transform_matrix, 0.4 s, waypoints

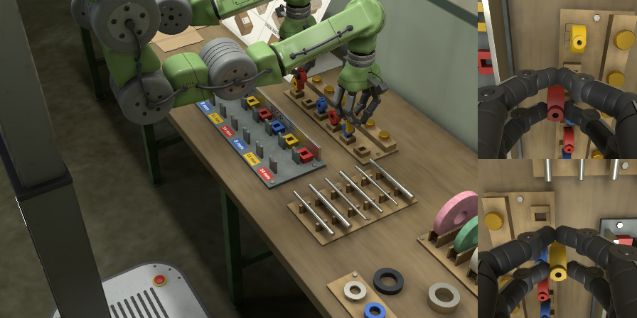R 574 -245 126, 0 0 -100, -100 0 0, 0, tips 18 -8 146, 18 5 145, -18 15 147, -18 -14 147. L 575 3 127, 0 0 -100, 100 1 0, 0, tips 18 5 144, 18 -5 144, -18 -14 146, -18 12 146. Base. Camera -182 -1154 1001, 34 68 -65, 88 -48 -4
right matrix: 0.004 -1.000 0.004 0.574 -1.000 -0.004 -0.002 -0.245 0.002 -0.004 -1.000 0.126; gripper: 0.000; thumb: 0.018 -0.008 0.146; index: 0.018 0.005 0.145; middle: -0.018 0.015 0.147; ring: -0.018 -0.014 0.147
left matrix: -0.008 1.000 0.005 0.575 1.000 0.008 -0.001 0.003 -0.001 0.005 -1.000 0.127; gripper: 0.000; thumb: 0.018 0.005 0.144; index: 0.018 -0.005 0.144; middle: -0.018 -0.014 0.146; ring: -0.018 0.012 0.146
base: 0.000 0.000 0.000

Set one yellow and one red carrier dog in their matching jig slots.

right matrix: 0.005 -1.000 -0.004 0.504 -1.000 -0.005 0.000 -0.182 0.000 0.004 -1.000 0.128; thumb: 0.018 -0.005 0.145; index: 0.018 0.002 0.144; middle: -0.018 0.009 0.144; ring: -0.018 -0.007 0.144
left matrix: -0.007 1.000 -0.002 0.504 1.000 0.007 0.001 0.012 0.001 -0.002 -1.000 0.128; thumb: 0.018 0.006 0.144; middle: -0.018 -0.008 0.144; ring: -0.018 0.005 0.144
